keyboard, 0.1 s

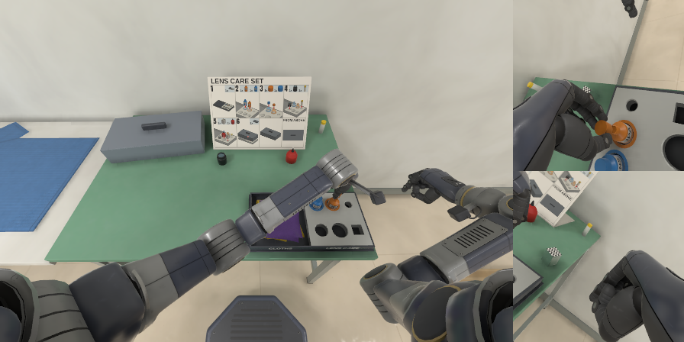R 466 523 338, -15 94 30, -19 -32 93, 0, tips 22 44 81, 17 48 125, 6 43 75, -10 40 66, -22 38 60. L 265 549 345, 0 100 0, -71 -1 -71, 14, tips 16 -30 125, 21 -60 125, 4 -57 125, -12 -53 122, -28 -55 110. Base. Head 0 52. Camera 1498, 0 78 62, 100 0 0

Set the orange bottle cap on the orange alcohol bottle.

L> d1 f1 x14 thumb 0 1 0
